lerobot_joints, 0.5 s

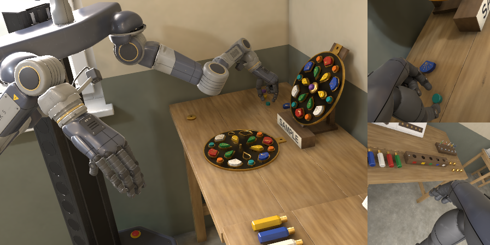R joints 69 85 -50 100 74 -97 22, 478 -349 314, 0 0 -100, 100 0 0, 96, tips 15 -12 123, 21 106 124, 4 106 125, -13 107 122, -28 104 102. L joints 30 64 78 65 -24 -87 -88, 406 624 29, 0 0 -100, -99 -10 0, 15, tips 15 -26 124, 15 -69 125, 6 -43 74, -10 -40 67, -21 -39 59. Torso joints 527. Base. Camera 969 -790 752, -51 72 -47, 84 52 -12
{"right_j1.pos": 69.0, "right_j2.pos": 84.8, "right_j3.pos": -49.7, "right_j4.pos": 99.6, "right_j5.pos": 74.3, "right_j6.pos": -96.9, "right_j7.pos": 22.0, "right_grip.pos": 100, "right_thumb_x.pos": 14.9, "right_thumb_y.pos": -12.0, "right_thumb_z.pos": 123.1, "right_index_x.pos": 21.1, "right_index_y.pos": 105.6, "right_index_z.pos": 124.2, "right_middle_x.pos": 3.9, "right_middle_y.pos": 106.3, "right_middle_z.pos": 125.3, "right_ring_x.pos": -12.5, "right_ring_y.pos": 106.7, "right_ring_z.pos": 121.6, "right_little_x.pos": -28.1, "right_little_y.pos": 104.4, "right_little_z.pos": 102.2, "left_j1.pos": 30.1, "left_j2.pos": 63.7, "left_j3.pos": 77.7, "left_j4.pos": 65.2, "left_j5.pos": -24.1, "left_j6.pos": -87.3, "left_j7.pos": -87.9, "left_grip.pos": 16, "left_thumb_x.pos": 15.0, "left_thumb_y.pos": -25.8, "left_thumb_z.pos": 123.9, "left_index_x.pos": 14.8, "left_index_y.pos": -68.6, "left_index_z.pos": 125.1, "left_middle_x.pos": 6.1, "left_middle_y.pos": -43.3, "left_middle_z.pos": 74.5, "left_ring_x.pos": -9.8, "left_ring_y.pos": -40.1, "left_ring_z.pos": 66.5, "left_little_x.pos": -21.2, "left_little_y.pos": -39.0, "left_little_z.pos": 59.3, "t1.pos": 526.8, "forward.pos": 0.0, "left.pos": 0.0, "turn_left.pos": 0.0}

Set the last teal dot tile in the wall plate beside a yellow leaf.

{"right_j1.pos": 69.0, "right_j2.pos": 84.8, "right_j3.pos": -49.7, "right_j4.pos": 99.6, "right_j5.pos": 74.3, "right_j6.pos": -96.9, "right_j7.pos": 22.0, "right_grip.pos": 100, "right_thumb_x.pos": 14.9, "right_thumb_y.pos": -12.0, "right_thumb_z.pos": 123.1, "right_index_x.pos": 21.1, "right_index_y.pos": 105.6, "right_index_z.pos": 124.3, "right_middle_x.pos": 3.9, "right_middle_y.pos": 106.3, "right_middle_z.pos": 125.3, "right_ring_x.pos": -12.6, "right_ring_y.pos": 106.7, "right_ring_z.pos": 121.6, "right_little_x.pos": -28.2, "right_little_y.pos": 104.3, "right_little_z.pos": 102.2, "left_j1.pos": 30.4, "left_j2.pos": 62.3, "left_j3.pos": 78.2, "left_j4.pos": 63.9, "left_j5.pos": -23.0, "left_j6.pos": -85.6, "left_j7.pos": -88.4, "left_grip.pos": 6, "left_thumb_x.pos": 15.2, "left_thumb_y.pos": -32.1, "left_thumb_z.pos": 123.9, "left_index_x.pos": 16.1, "left_index_y.pos": -60.9, "left_index_z.pos": 125.2, "left_middle_x.pos": 6.1, "left_middle_y.pos": -43.3, "left_middle_z.pos": 74.6, "left_ring_x.pos": -9.9, "left_ring_y.pos": -40.2, "left_ring_z.pos": 66.7, "left_little_x.pos": -20.9, "left_little_y.pos": -39.0, "left_little_z.pos": 59.3, "t1.pos": 526.8, "forward.pos": 0.2, "left.pos": -0.1, "turn_left.pos": 0.0}
